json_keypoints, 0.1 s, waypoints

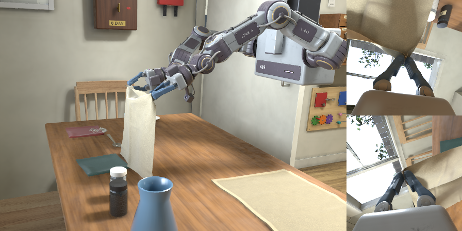R 653 -93 262, 97 0 -26, -26 0 -97, 1. L 651 150 275, 87 0 -50, 0 100 0, 2. Base. Camera 993 1073 463, -39 -89 -25, -92 39 3
{"right": {"points": [537.0, -93.7, 292.7, 655.7, -93.3, 272.2, 650.2, -93.3, 251.6]}, "left": {"points": [546.6, 149.8, 335.4, 650.5, 160.9, 275.4, 650.5, 139.1, 275.4]}, "base": [0.0, 0.0, 0.000]}

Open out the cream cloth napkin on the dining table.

{"right": {"points": [460.8, -95.4, 266.5, 579.3, -95.1, 245.0, 574.0, -95.2, 225.4]}, "left": {"points": [473.3, 149.0, 313.9, 573.0, 162.1, 247.2, 573.0, 136.7, 247.1]}, "base": [0.0, -0.1, 0.000]}
